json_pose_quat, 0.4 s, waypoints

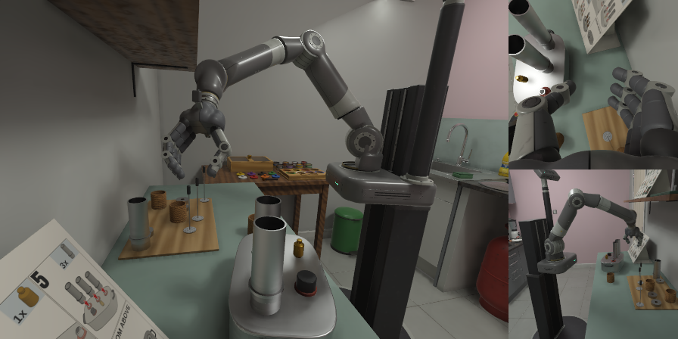R 600 350 284, 4 60 -80, 100 -5 1, 62, tips 0 -44 176, 30 41 178, 0 42 178, -30 41 178. Base. Camera 446 896 419, 2 -97 -24, -100 -3 4
{"arm": {"position": [0.600, 0.350, 0.284], "rotation": [0.216, -0.686, -0.654, -0.233], "gripper": 0.062, "thumb": [0.000, -0.044, 0.176], "index": [0.030, 0.041, 0.178], "middle": [0.000, 0.042, 0.178], "ring": [-0.030, 0.041, 0.178]}, "base": [0.000, 0.000, 0.000]}

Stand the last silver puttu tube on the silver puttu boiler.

{"arm": {"position": [0.728, 0.287, 0.259], "rotation": [0.208, -0.727, -0.604, -0.251], "ring": [-0.030, 0.042, 0.178]}}
